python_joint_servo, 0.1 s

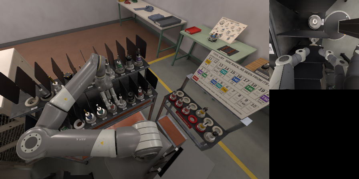R joints -59 85 -106 125 -59 -124 -14, 470 -33 1207, 0 0 -100, -98 18 0, 27, tips 0 -26 176, 30 124 158, 0 24 178, -30 126 156. Torso joints 980. Base. Head -40 52. Camera -3 108 1842, 47 -40 -79, -64 -77 0
arm.servo_j([-1.031, 1.492, -1.844, 2.189, -1.037, -2.171, -0.244])
arm.gripper.move(0.027)
arm.move_thumb(0.000, -0.026, 0.176)
arm.move_index(0.030, 0.124, 0.158)
arm.move_middle(0.000, 0.024, 0.178)
arm.move_ring(-0.030, 0.126, 0.156)
torso.move(0.980)
base.move(0.000, 0.000, 0.000)
head.move(-0.699, 0.908)

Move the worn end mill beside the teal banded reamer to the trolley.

arm.servo_j([-1.039, 1.558, -1.765, 2.220, -0.966, -2.126, -0.274])
arm.gripper.move(0.028)
arm.move_thumb(0.000, -0.027, 0.176)
arm.move_index(0.030, 0.125, 0.157)
arm.move_middle(0.000, 0.025, 0.178)
arm.move_ring(-0.030, 0.124, 0.156)
